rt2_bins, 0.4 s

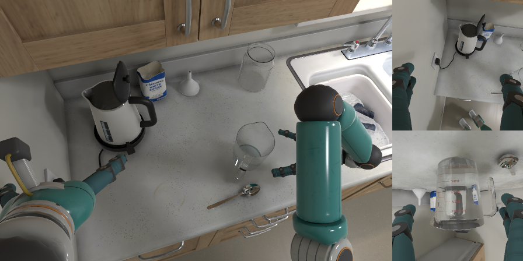R 211 -506 107, 88 18 -44, -21 98 0, 126, tips 0 -75 146, 12 74 147, -12 74 147. L 509 -73 508, 49 -42 -76, -64 -77 1, 126, tips 0 76 146, 12 -74 147, -12 -74 147. Camera 302 -31 882, 20 -46 -86, -88 -47 4

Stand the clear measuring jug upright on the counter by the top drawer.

0 119 126 142 123 144 127 0 128 128 128 128 128 128 128 128 128 128 128 128 128 128 128 0 128 128 128 128 128 128 128 128 128
